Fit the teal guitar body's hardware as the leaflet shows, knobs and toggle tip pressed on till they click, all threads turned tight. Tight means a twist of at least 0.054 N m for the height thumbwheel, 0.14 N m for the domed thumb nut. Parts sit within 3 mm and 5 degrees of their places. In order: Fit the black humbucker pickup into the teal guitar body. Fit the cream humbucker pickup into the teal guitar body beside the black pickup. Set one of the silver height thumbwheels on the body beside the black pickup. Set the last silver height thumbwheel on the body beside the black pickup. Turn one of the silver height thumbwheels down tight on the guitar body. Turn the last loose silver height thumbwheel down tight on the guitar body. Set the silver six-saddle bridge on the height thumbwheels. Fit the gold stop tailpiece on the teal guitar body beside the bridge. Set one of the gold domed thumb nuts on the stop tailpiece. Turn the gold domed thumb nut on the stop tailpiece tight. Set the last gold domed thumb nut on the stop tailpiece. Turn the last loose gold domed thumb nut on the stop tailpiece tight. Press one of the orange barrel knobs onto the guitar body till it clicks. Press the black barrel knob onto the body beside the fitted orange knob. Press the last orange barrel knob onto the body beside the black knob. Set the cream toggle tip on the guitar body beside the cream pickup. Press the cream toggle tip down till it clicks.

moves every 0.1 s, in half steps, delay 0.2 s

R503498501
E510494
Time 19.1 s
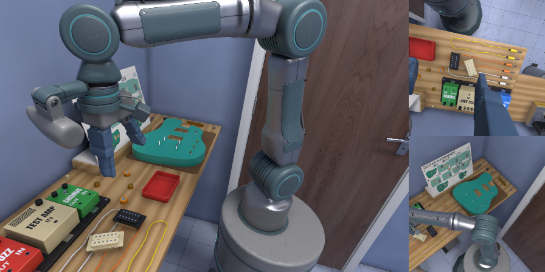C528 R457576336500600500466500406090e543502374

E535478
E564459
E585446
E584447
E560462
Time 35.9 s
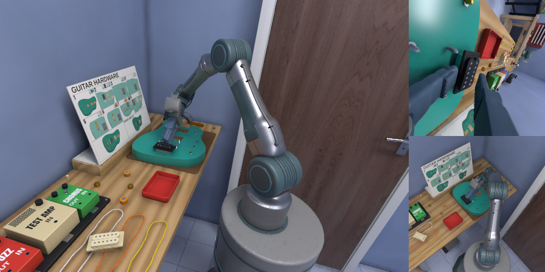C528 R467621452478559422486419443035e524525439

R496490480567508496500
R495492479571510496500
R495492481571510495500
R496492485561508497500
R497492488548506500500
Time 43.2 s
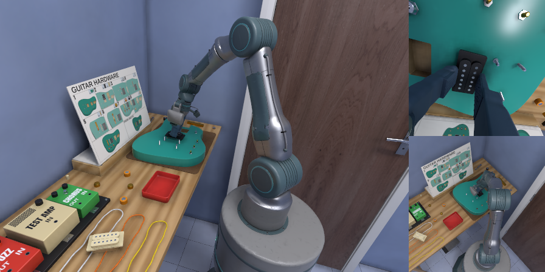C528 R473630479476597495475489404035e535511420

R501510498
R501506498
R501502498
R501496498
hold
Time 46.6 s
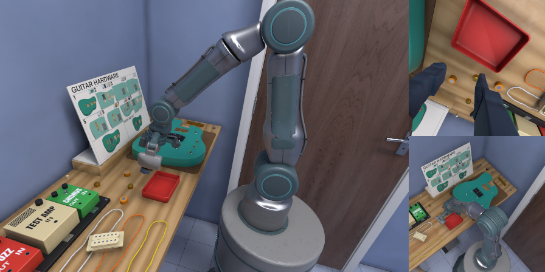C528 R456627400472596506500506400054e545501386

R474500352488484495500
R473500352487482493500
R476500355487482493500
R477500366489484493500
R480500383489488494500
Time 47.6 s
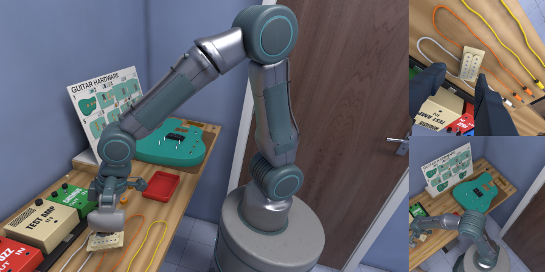C528 R445628339482598488523492403054e528506371

hold
hold
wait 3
R501496504
hold
hold
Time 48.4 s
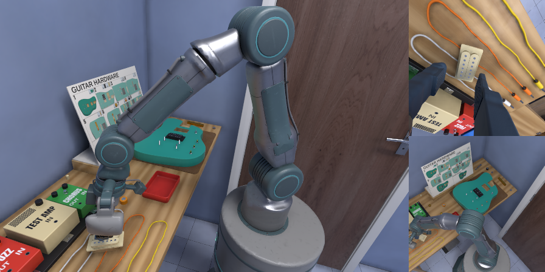C528 R445630339482597487524491403054e528506371

hold
R502512499
R502526499500502500500
R502540499
R502540498
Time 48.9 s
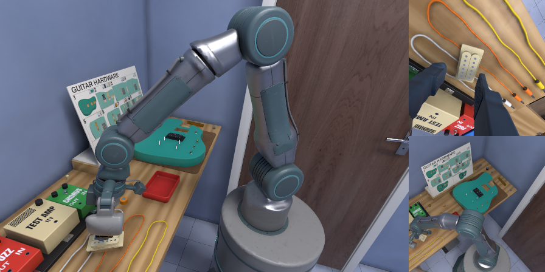C528 R445631339482597487524491403054e527506371

R502534500
R502522500
R502510502
R502502500
hold
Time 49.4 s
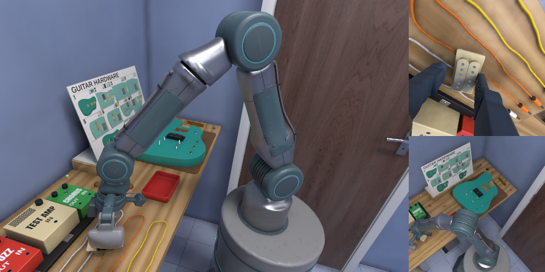C528 R445640339482597487523491403054e521509369

hold
hold
R502500502500500500460
R502500502500500500460
R502500500500500500460
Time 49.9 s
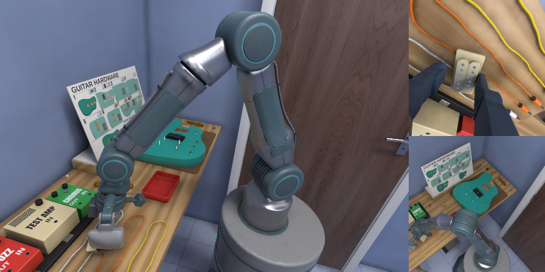C528 R445640339482598487523491403054e521509369

R502500500500500500465
hold
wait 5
R503482503
R506466510
R509452535502504502500
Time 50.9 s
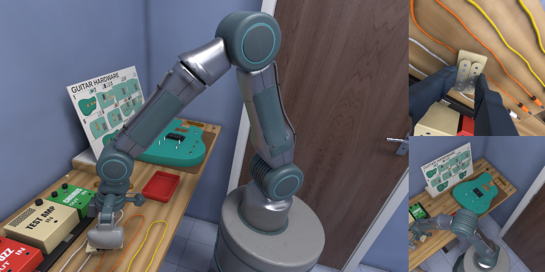C528 R445640339482598487523491403035e521509369

R516452565505506505500
R522456599507510506500
R529462622509512506500
R529468638511514504500
R531470643512514504500
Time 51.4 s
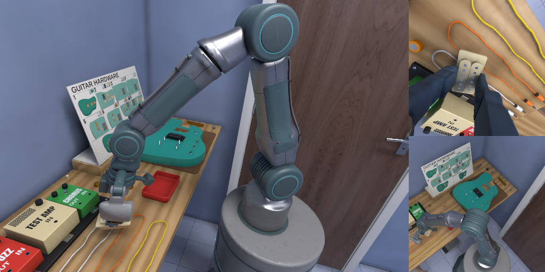C528 R448630354479597491518494402035e531505375

R532472644512514504500
R533472645511514505500
R533472646512514505500
R534472647512514503500
R533472646512514503500
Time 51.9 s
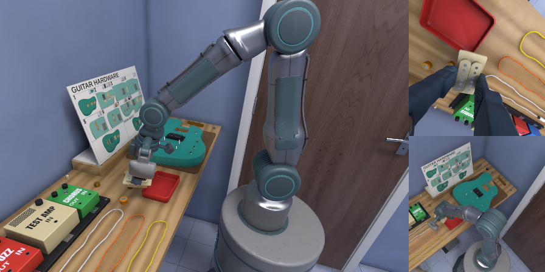C528 R455623389474597500507502400035e545501383

R532472645510514500500
R531472645508514500500
R532472644506514498500
R533474643506512498500
R532476645504512498500
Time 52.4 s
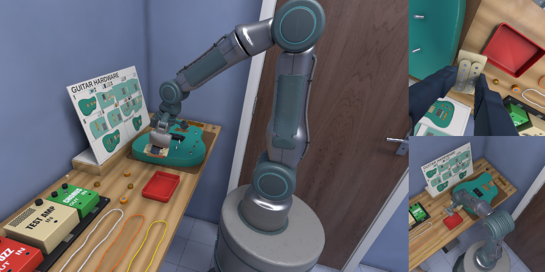C528 R463617425473596509495508400035e552500387

R531482644502514498500
R531490644498514496500
R533504643496512496500
R532514643492512497500
R531526639488512498500
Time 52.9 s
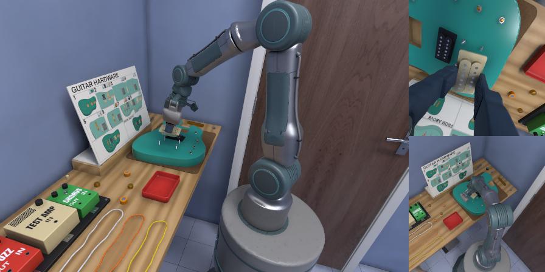C528 R471613461476597511485507401035e547502396

R529536631486510498500
R524540613485508499500
R520536592488506501500
R515526562492506500500
R510518539496504499500
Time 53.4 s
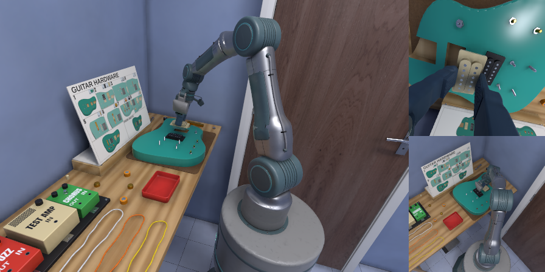C528 R478621493478598500477495403035e537510420

R505508517498502501500
hold
hold
hold
R501496498
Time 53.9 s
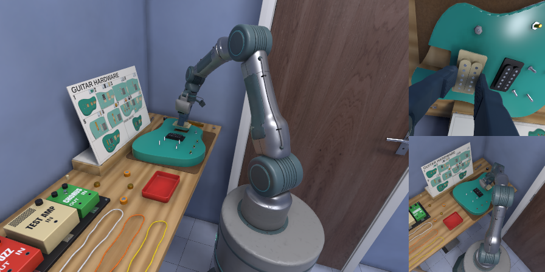C528 R479625501478597497475491404035e535515430

hold
R501496496
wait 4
R499500498
R499504498498498501500
R499508498
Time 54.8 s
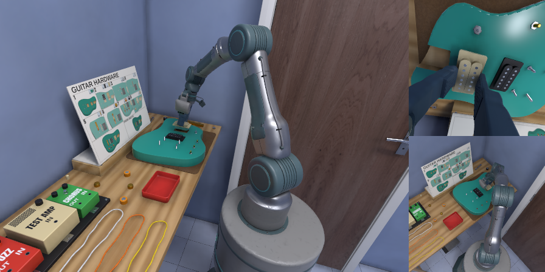C528 R479625500478597497475491404035e535515430

R500510500
R501510498
R501508498
R501508498
R501508498
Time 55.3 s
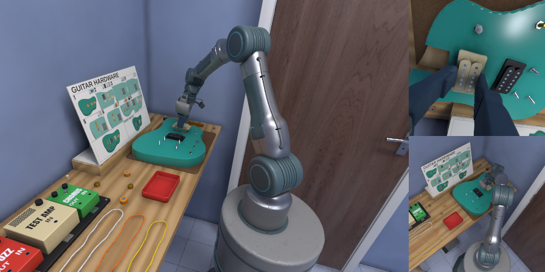C528 R479628501478597495476490404035e534517432

R501510498
R501508498
R501508498
R501508498
R501506498
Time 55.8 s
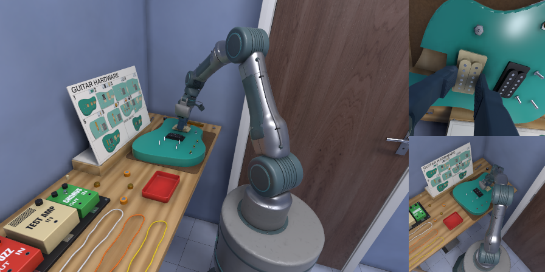C528 R479631500478597495476490404035e534517433

hold
hold
R501500498501500502512
hold
hold
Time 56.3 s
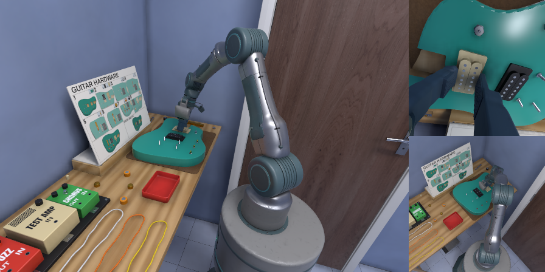C528 R479633500478597495476490404035e533518433

hold
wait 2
R501488498
R501478498
R501470498
R501474496
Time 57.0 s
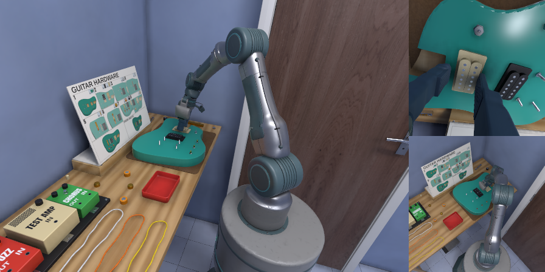C528 R479632500477597495476490404047e534518433

R501482496
R501492498
hold
hold
hold
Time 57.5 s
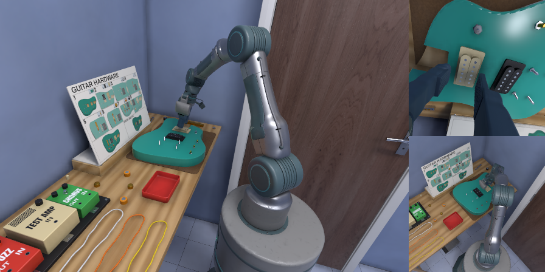C528 R479628500477597495476490404047e535516431

R512492505512490497474
R523488515523478492500
R537480526536464487500
R547478536543454482500
R559480548552444474500
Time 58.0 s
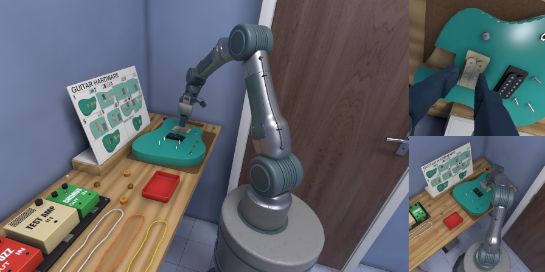C528 R482627503480598503485500401022e536515430

R566484553556440467500
R567492555556442463500
R566498555553446462500
R556504549545454464500
R545504539535464467500
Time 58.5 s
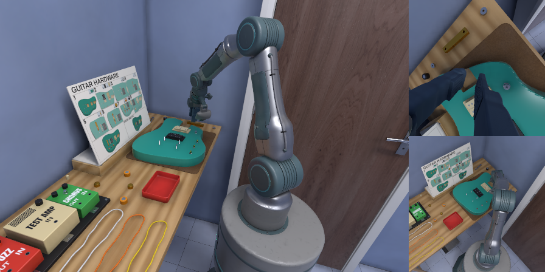C528 R496624515493592539537539416021e540510422

R537504533530472470500
R537504532529476472500
R539504533528476473500
R539504532528474468500
R538504533528474466500
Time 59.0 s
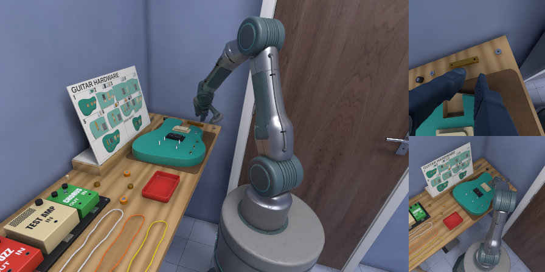C528 R507626525500578563570545444021e541510422

R539504535530474465500
R551506545537472456500
R562510554544468443500
R558510555545468437500
R553508548540474441500
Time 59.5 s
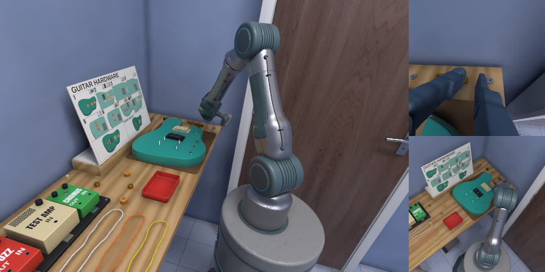C528 R518628535505558581592528474021e540513429

R542504534532484455500
R532504524524490468500
R517506511515496481500
R508510503
R502506499
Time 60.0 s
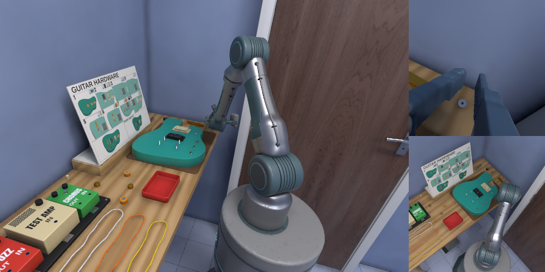C528 R529631545507531595600493495021e539524445

R503502499500500500500
hold
hold
R501496496
R499504496
R498520493
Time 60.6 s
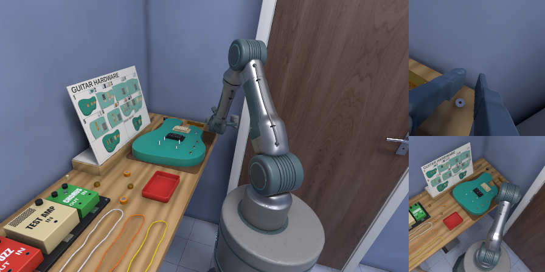C528 R529633546508529595599491495021e538527447

R496536492
R495542490
R496540492
R498530495
R501516498
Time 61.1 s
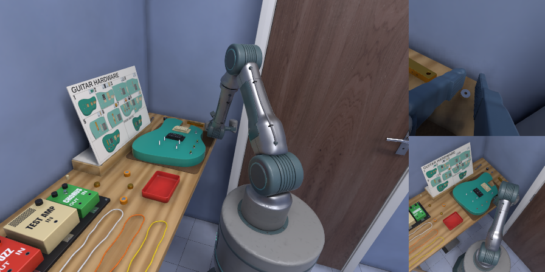C528 R528640544508529595599491495021e536531451

R501506496
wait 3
R499504496
hold
hold
R499504496503500499491
hold
hold
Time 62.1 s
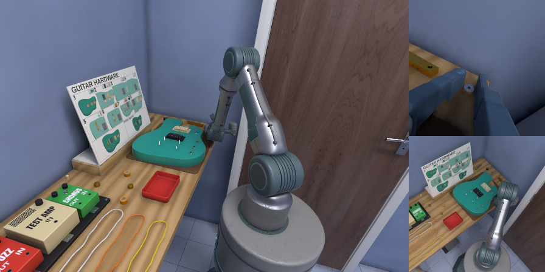C528 R528643544507530595600492495021e535534454

hold
hold
R501504496503502499494
hold
hold
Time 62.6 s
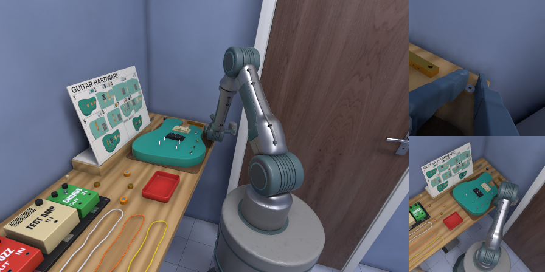C528 R528643544507530595600492495016e535534454

R500482494
R497458491500500500500
R485426476496500507500
R470408458489500513500
R448404436486500517500
R430412420484502514500
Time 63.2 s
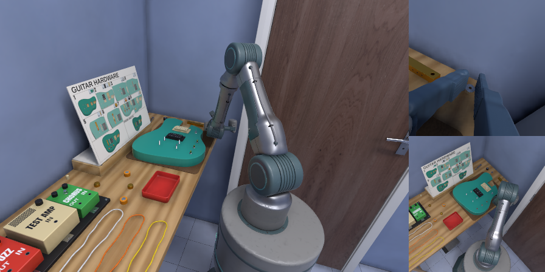C528 R527636543507531595600493495016e536528448

R417430409488506508500
R408446405494510501500
R403468401499512496500
R401482398505512493500
R401494395509512491500
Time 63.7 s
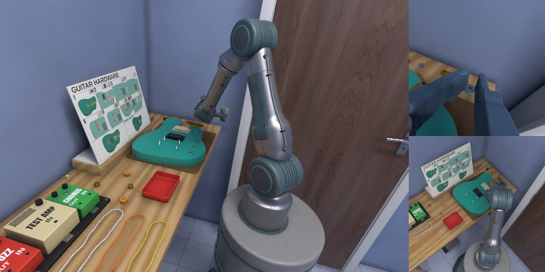C528 R507616521509540591599501490016e533511418

R403504396509512489500
R402514396507512491500
R405522398507510491500
R412524403506508494500
R423524417504506496500
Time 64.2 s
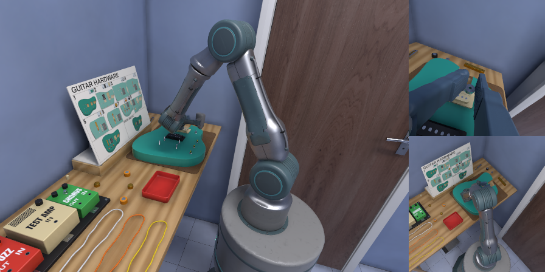C528 R484616498520534592598495481016e517514410

R442520436502506498500
R460518455502504498500
R479516477
R494514492
R502508500
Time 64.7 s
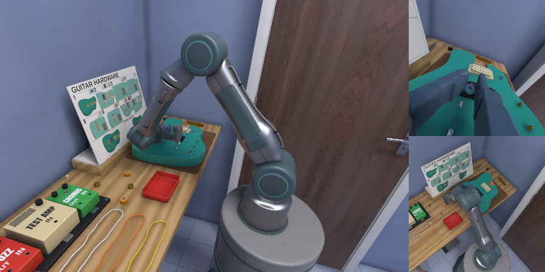C528 R467621479526530592596493475016e501523403

hold
hold
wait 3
R504498500
hold
hold
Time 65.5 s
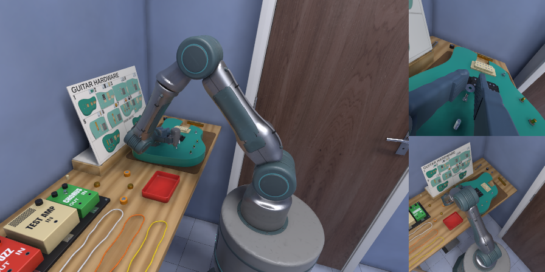C528 R466623478526530592597492475016e499524403

R502498500
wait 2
R500500498
R498504496
R498508496
R500510498
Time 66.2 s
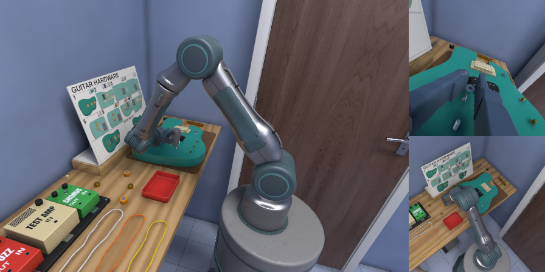C528 R466624478526530592597492475016e498525403

R502510500
R502506500
R502504498
R502496500
hold
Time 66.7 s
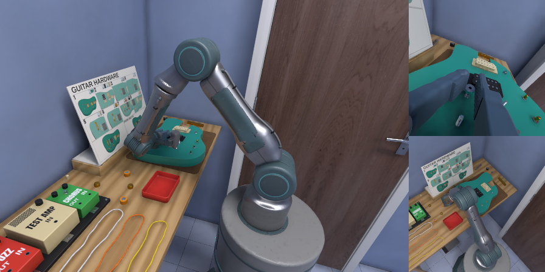C528 R466626478526530592597492475016e497526403

hold
hold
hold
hold
R502500498
R502502496500500498503
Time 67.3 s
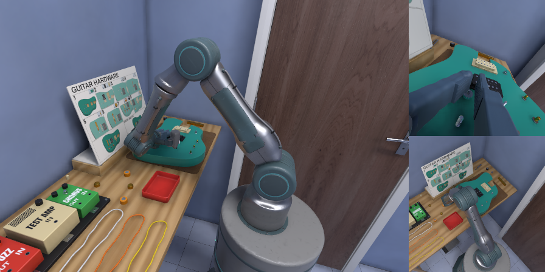C528 R466626478526530592596492475010e497526403

hold
R502500498
hold
hold
hold
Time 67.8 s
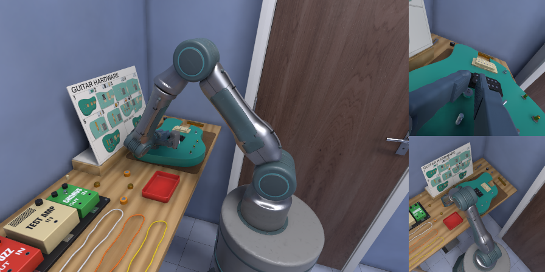C528 R466627477527529592596491475013e497526403

hold
R502500500
R502504500
R502508498
R502510498
R502510498
R502508500
hold
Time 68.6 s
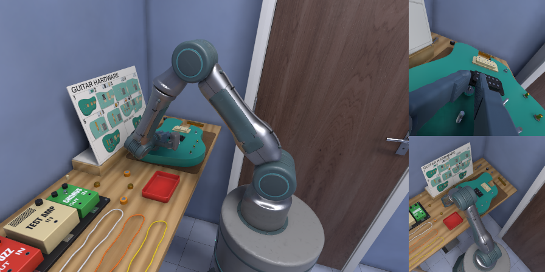C528 R466628477527529592596491475013e496527403

R504504500498500500497
hold
hold
hold
hold
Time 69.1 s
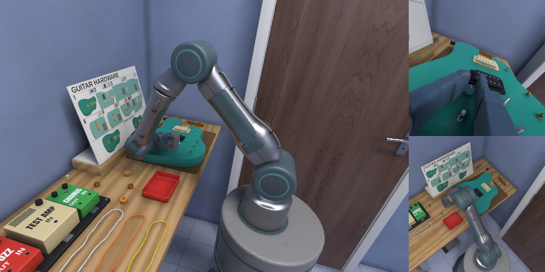C528 R466629477526529592596492475014e495528403

hold
R504504500
hold
hold
R502498500500500500500
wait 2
